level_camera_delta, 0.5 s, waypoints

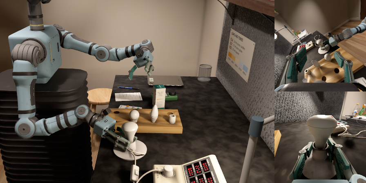R -21 605 890, 83 25 -49, -50 -2 -86, 45. L 16 427 1167, -18 30 -94, -84 45 31, 85. Camera 646, 1 40 91, 100 -2 0

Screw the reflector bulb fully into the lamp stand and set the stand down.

R491503503500500500485 L500500500500500500500
